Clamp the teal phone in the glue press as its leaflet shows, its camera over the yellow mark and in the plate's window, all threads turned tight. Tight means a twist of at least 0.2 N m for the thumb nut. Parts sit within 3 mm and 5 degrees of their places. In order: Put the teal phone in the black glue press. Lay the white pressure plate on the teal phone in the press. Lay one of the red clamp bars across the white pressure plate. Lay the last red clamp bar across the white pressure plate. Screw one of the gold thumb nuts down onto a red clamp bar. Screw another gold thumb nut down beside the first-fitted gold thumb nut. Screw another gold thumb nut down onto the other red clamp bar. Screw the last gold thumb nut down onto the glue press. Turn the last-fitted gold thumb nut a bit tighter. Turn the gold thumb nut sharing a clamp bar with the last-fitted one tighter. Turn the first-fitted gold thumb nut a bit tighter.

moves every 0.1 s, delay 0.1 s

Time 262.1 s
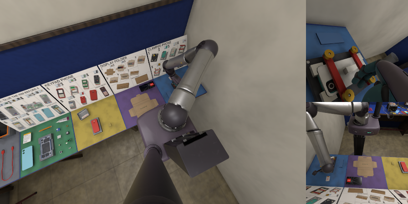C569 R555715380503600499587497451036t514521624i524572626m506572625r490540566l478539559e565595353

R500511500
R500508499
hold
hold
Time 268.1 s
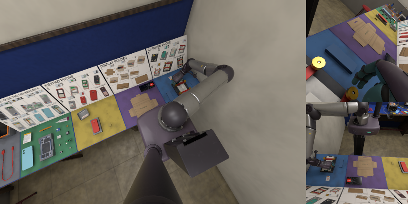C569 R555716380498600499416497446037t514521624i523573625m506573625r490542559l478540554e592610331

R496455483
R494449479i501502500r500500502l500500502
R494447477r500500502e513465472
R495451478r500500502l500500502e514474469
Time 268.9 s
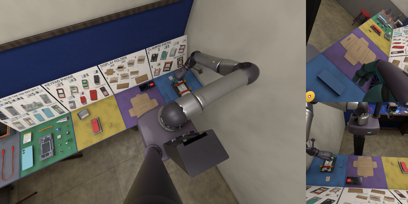C569 R553687369498600499416497446045t514517624i524577625m506577625r490541565l478539559e599591317

R499495497l501500500
hold
hold
hold
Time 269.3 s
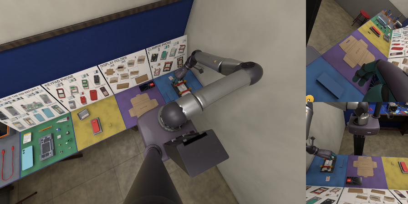C569 R552686369498600499416497446045t514517624i524577625m506577625r490541566l479539559e599590316

hold
hold
hold
hold
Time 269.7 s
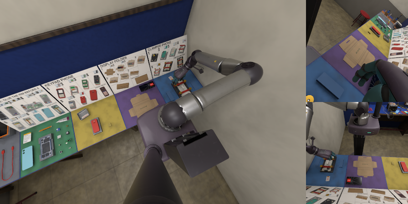C569 R553686369497600498416497446045t514517624i524577625m506577625r490541566l479539559e599590316

hold
hold
hold
hold
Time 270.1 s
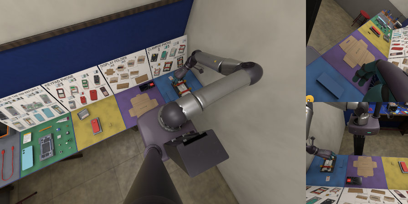C569 R553686369497600498416497446045t514517624i524577625m506577625r490541566l479539559e599591316

done
